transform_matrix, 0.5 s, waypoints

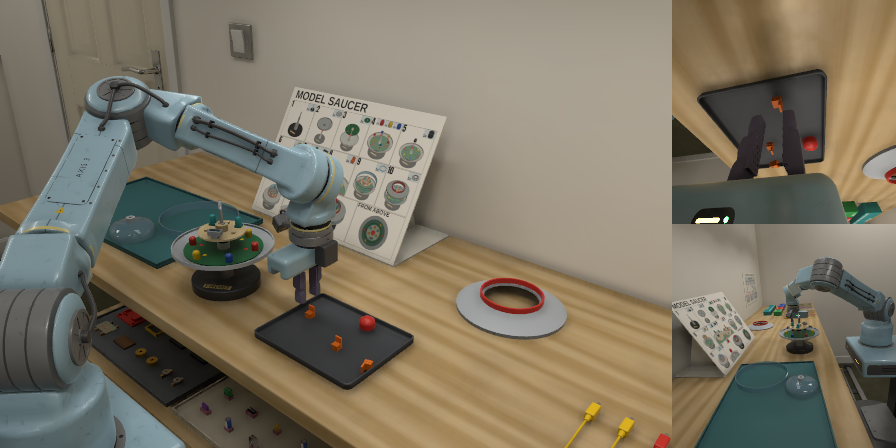R 474 -51 52, 1 1 -100, 100 2 1, 22. Base. Camera -133 -666 552, 67 62 -41, 68 -74 0
matrix: -0.020 1.000 0.007 0.474 1.000 0.020 0.006 -0.051 0.006 0.007 -1.000 0.052; gripper: 0.022
base: 0.000 0.000 0.000

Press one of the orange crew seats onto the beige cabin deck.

matrix: -0.020 1.000 0.007 0.473 1.000 0.020 0.006 -0.052 0.006 0.007 -1.000 0.039
